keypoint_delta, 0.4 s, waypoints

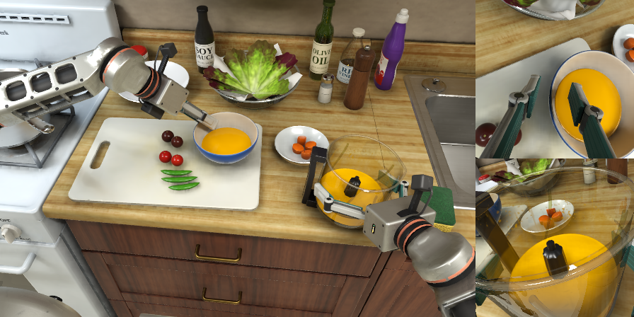R 222 600 519, -31 32 90, 95 8 30, 137. L -87 586 707, 52 78 35, 71 -16 -69, 40. Camera 669, -1 71 70, 100 1 0

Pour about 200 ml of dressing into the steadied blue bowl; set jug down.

R499500499494500498507501503 L495488495
